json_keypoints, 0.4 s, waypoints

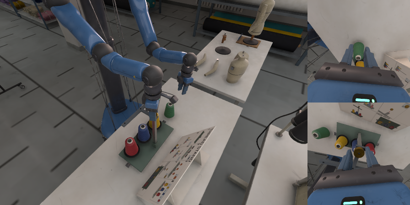R 704 -57 309, 0 1 -100, 71 -70 0, 40. L 558 255 183, -1 -9 -100, 100 -9 0, 34. Base. Camera 1089 -301 884, -57 36 -74, 55 84 -1
{"right": {"points": [703.5, -57.9, 428.6, 682.3, -36.0, 308.7, 725.2, -78.1, 308.5]}, "left": {"points": [559.1, 265.9, 302.6, 584.6, 252.7, 183.0, 530.8, 257.7, 183.2]}, "base": [0.0, 0.0, 0.000]}

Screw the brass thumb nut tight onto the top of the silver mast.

{"right": {"points": [703.8, -57.7, 429.0, 673.3, -60.6, 309.1, 733.0, -53.6, 308.9]}, "left": {"points": [558.9, 265.9, 302.8, 584.5, 252.6, 183.3, 530.7, 257.7, 183.4]}, "base": [-0.1, 0.1, 0.000]}
